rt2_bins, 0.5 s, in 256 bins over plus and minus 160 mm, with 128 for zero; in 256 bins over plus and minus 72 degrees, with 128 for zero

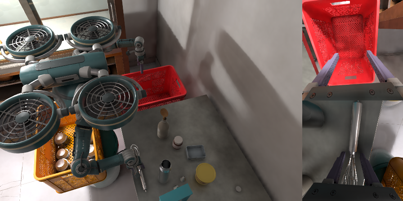R 199 -379 21, 20 1 -98, -98 0 -20, 42. L 397 295 160, 0 0 -100, 0 100 0, 80. Camera 146 -770 1192, 18 58 -80, 96 -29 1

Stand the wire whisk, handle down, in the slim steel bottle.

0 128 128 128 128 128 128 255 128 128 128 128 128 128 0
